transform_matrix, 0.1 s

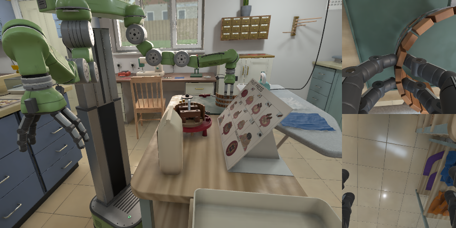R 394 -546 217, 0 0 -100, 84 55 0, 126, tips 18 -74 147, 18 74 147, -18 74 147, -18 -74 147. L 598 462 101, 0 0 -100, -25 97 0, 4, tips 19 10 146, 18 -9 146, -18 -9 146, -18 10 146. Base. Camera 894 -763 462, -48 79 -37, 86 51 -3
right matrix: -0.546 0.838 -0.002 0.394 0.838 0.546 -0.004 -0.546 -0.002 -0.004 -1.000 0.217; gripper: 0.126; thumb: 0.018 -0.074 0.147; index: 0.018 0.074 0.147; middle: -0.018 0.074 0.147; ring: -0.018 -0.074 0.147
left matrix: -0.969 -0.248 -0.002 0.598 -0.248 0.969 -0.001 0.462 0.002 -0.001 -1.000 0.101; gripper: 0.004; thumb: 0.019 0.010 0.146; index: 0.018 -0.009 0.146; middle: -0.018 -0.009 0.146; ring: -0.018 0.010 0.146
base: 0.000 0.000 0.000

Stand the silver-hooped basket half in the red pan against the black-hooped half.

right matrix: -0.546 0.838 -0.001 0.393 0.838 0.546 -0.004 -0.547 -0.003 -0.003 -1.000 0.216
left matrix: -0.967 -0.256 -0.003 0.596 -0.256 0.967 0.000 0.443 0.003 0.000 -1.000 0.140; gripper: 0.000; thumb: 0.019 -0.007 0.137; index: 0.018 0.013 0.133; middle: -0.018 0.016 0.132; ring: -0.018 -0.015 0.133
